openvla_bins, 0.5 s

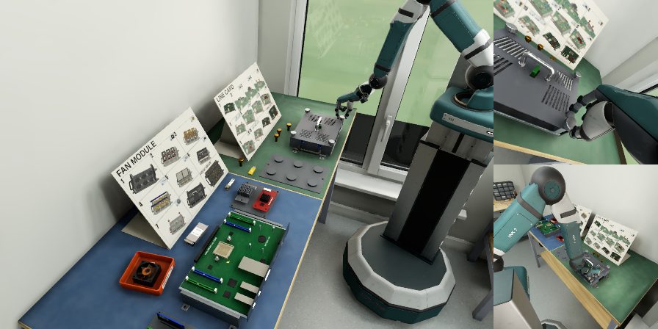R 448 -226 1527, 0 79 62, -75 -41 52, 1, tips 3 35 124, 27 59 126, 6 44 77. Base. Camera 832, 0 -79 -62

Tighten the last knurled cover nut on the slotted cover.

128 128 128 128 128 128 0 132 129 126 124 128 127 128 128 128 128 128 128
